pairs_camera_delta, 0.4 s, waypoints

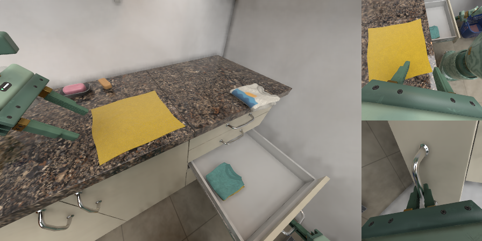R 510 469 549, -14 -15 98, -27 -95 -18, 11. L -238 4 274, 51 43 74, 16 80 -58, 60. Base. Head 0 46. Camera 743, 0 -70 -72

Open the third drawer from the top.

R: position x=+6 y=+9 z=-9 rotation rx=-0.1 ry=+0.6 rz=-0.8 grip=-11 | L: position x=+0 y=+0 z=+0 | base forward=+0 left=+0 turn_left=+0.0 | head pan=-0.1 tilt=+0.0
